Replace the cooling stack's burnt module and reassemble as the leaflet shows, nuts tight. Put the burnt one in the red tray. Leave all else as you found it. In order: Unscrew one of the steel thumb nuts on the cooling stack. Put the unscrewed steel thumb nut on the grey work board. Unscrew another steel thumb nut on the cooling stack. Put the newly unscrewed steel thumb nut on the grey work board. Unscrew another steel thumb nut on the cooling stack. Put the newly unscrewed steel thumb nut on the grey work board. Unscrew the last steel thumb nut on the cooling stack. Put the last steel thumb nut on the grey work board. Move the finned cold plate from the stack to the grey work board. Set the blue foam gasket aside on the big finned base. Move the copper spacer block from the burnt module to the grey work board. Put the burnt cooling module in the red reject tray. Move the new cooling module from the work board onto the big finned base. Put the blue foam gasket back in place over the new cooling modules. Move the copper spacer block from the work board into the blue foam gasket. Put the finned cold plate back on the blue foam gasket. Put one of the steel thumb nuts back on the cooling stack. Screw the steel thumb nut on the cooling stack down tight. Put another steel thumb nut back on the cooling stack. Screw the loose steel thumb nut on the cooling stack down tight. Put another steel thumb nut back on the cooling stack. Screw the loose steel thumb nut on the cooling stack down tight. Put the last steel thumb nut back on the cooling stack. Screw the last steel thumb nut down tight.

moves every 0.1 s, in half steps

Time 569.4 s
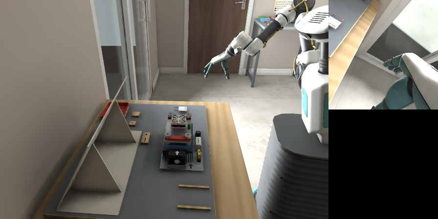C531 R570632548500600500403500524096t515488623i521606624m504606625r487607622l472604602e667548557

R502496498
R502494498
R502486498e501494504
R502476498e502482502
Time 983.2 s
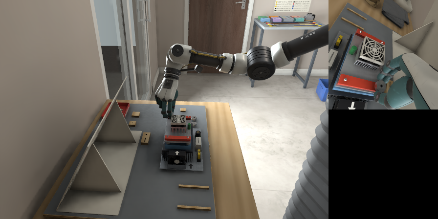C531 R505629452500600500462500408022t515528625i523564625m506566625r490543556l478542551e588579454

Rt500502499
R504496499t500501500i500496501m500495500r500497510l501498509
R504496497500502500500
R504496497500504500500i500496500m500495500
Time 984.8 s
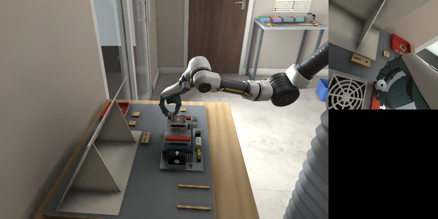C531 R505629452499600499410500544015t514532624i524561625m506562625r490540558l479540553e606600442

R502496498502608498500
R502496498502610498500t503512496r500501499l500501499
R502496498502592498500
R504494497502552500500
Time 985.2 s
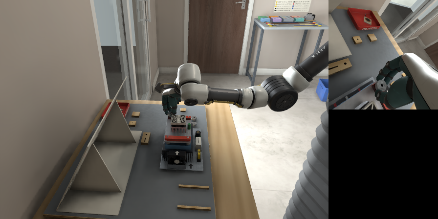C531 R505629452499600500459500591015t514531624i524561625m506561624r490541557l478541551e596596427

R504494497502518498500r499501499l500501499
hold
hold
R504494497500498500500t502507498i499496499m500497499
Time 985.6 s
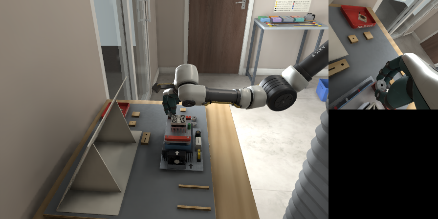C531 R505629452500600500462500593015t515532624i524561625m506561625r490542556l478542551e595595426

R502496498500488500500t500501500i500499500m500499500
R502496500500454500500t500498500i500502500m500502500
R502496500500416500500t500497500i500503500m500503500
R504496499500396500500
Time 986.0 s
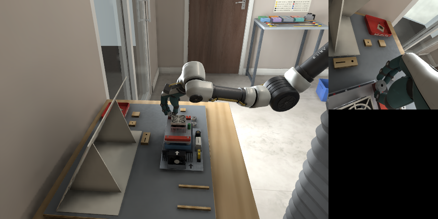C531 R505629452500600500429500570020t515528624i524563625m506564625r490542556l478542551e600598431

R504496499500392500500i500501500
R502496500498390500500i500501500r500500502l500499501
R502496498498392500500
R502496498498394500500i500501500r500500504l501497503
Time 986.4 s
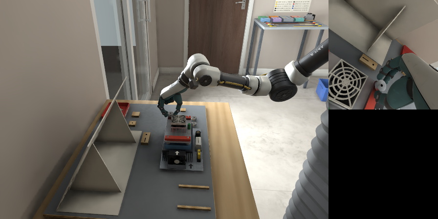C531 R505629452501600501400501499022t515528624i524565625m506565625r490542557l478541552e607599448

R504498497498396500500m501501500r500499503l501497503
R502496500498402500500i500501500r501497504l501499505
R502496500498404500500r500498504
R502494498498408500500l501500503
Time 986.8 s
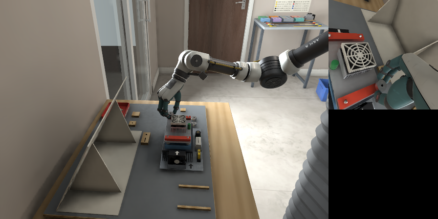C531 R505629452500600501425501434023t515528624i524566625m506566625r490540562l479539557e602590458

R502496498498412498500r500500502l500500502
R502494500498422498500r500500502l500500502
R504494497498450500500r500500502l500500502
hold
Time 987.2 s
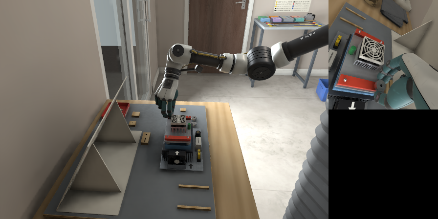C531 R505629452500600500461500408023t515528624i524566625m507566625r490540565l478539559e588579455

R505496497r500501501
hold
hold
hold
R502496498500502500500t500504500i500495500m500496500
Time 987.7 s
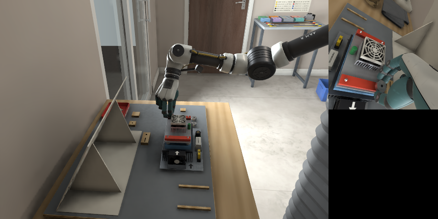C531 R505629452500600500461500408023t515528624i524566625m507566625r490540566l479539559e588579454

R502496500500504500500
R504496499500504500500t500499500i500495500m500496500
R504496497500510500500t500501500i499500500m500501500
R502498500502538500500t501506498i499498499m500498499r500500499l500500499
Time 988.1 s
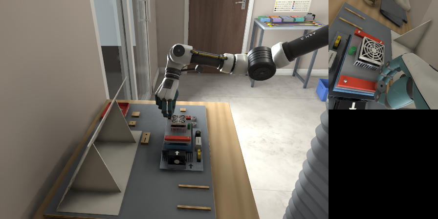C531 R505629452500600500458500409019t515528624i524562626m507562625r490540566l479539559e589580455

R504498499502568500500t502513497i499496498m499496498r500500497l501500497
R506496499500584500500t501513496i499494498
R504496497498592502500t502513497i499493498m500496498r500500497
R501496496500596502500t503511497m500495498r500500497l501501497
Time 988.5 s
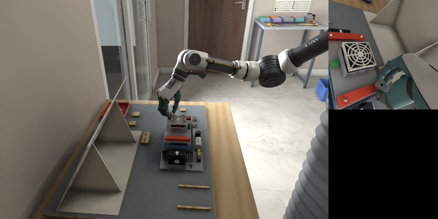C531 R505629453501600500421501438015t513532623i524562625m506562624r490540563l479539557e602591459

R501496496500600502500t504511497i499492498
R501496496500602500500r500500497
R501496496502606500500t504512497r500501497l500500498
R501496496502606500500
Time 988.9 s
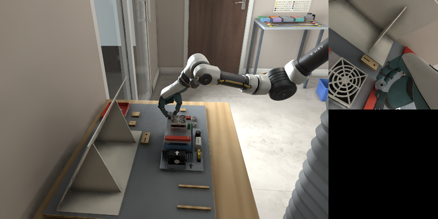C531 R505629453501600499401501516015t514532624i524562625m506561624r490540559l479540554e607599447

R501496496502608500500r500501498l500500498
R501496496502608500500
R501496496504608499500r499501498l500501499
R501494496504596499500
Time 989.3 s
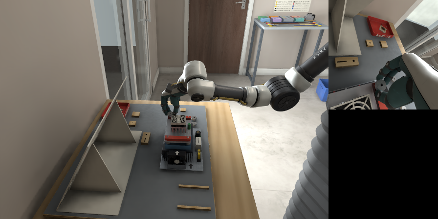C531 R505629453500600499440500580015t514531624i524562625m506561624r490541557l479540552e599598430

R501494496502556500500
Rr500501499l500501499
hold
R502494498500500498500
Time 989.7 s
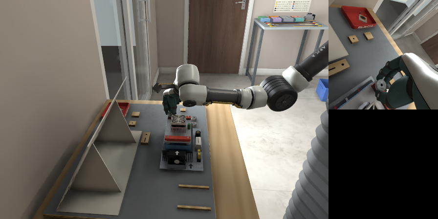C531 R505629452499600500462500592015t513532624i524562625m506561624r490542556l478541551e595595426

Rt504509498i498494498m500496499
Rt504507498m500497499r500501500
Rt503505499i499496499m500498499
R502496498500498500500t500501500i500499500m500499500r499500500
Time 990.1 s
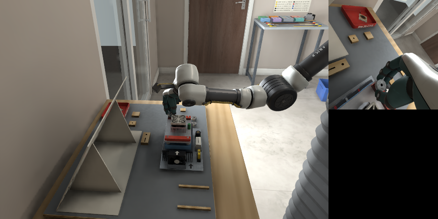C531 R505629452500600500462500592016t514531624i524562626m506561625r490543556l478542551e595595426

R502496498500484500500t500499500i501501500m500501500r500499500
R502496498500446500500t500498500i501503500m500503500
R502496500500412500500
R504496499500396500500
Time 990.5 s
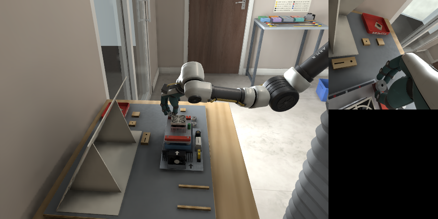C531 R505629452501600500432501573020t514529624i525565626m506564625r490542556l478542551e600599432

R504496499500394502500
R502496500498392502500
R502496500498390500500
R502496500498394500500i499501500r500499504l500499503
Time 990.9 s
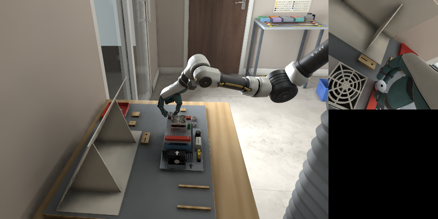C531 R505629452501600501400501505021t514529624i525566626m506565625r490542556l478542551e607598449

R502496498498398500500t501499500
R502496498498402500500r500499504l500499503
R502496500498406500500
R502496500498408500500l501500501
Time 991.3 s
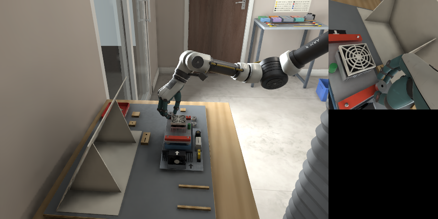C531 R505629452500600501421501438023t515528624i524566626m506565625r490541560l478540554e601590458

R502496500498414498500m500501500r500500502l501499502
R502494500498426498500r500499503l501498503
R504494497500456500500r500500502
Rr500500502l500500502
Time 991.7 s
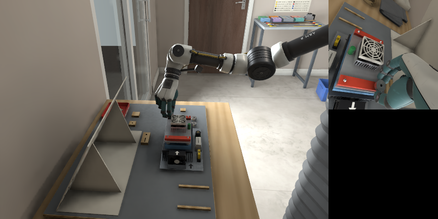C531 R505629452500600500461500408023t515528624i524566626m506565625r490540563l479539557e588579454

R506496499500498500500r500500502
hold
Rl500500501
R502496498t500505500i500494499m500496500r500500502l500500502
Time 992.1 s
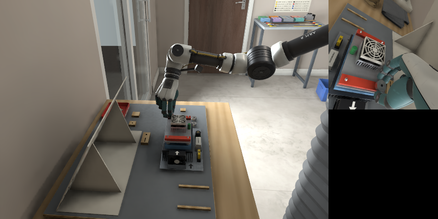C531 R505629453500600500461500408024t515527624i524566626m506566625r490540565l479539558e588579454

R501496496500502500500
R504496497500504502500t500502501i500494500r500500501
R504496497500506502500t501502499i500501500m500501500
R504496499500516500500t501508498i499499500m500499500r500500499l501500499
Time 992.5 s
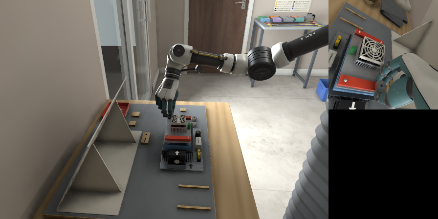C531 R505629452500600500460500408018t514529625i524562626m506562625r490540566l478539560e589580455

R502498500502546500500t502511497i499497499m500497499r500500497l501500497
R504496497502574500500i499496499
R505496495500590500500t502511497i499494498m500496498r500500497
R503496495498594502500t502512497i499493498m500495498r500500497l501500497
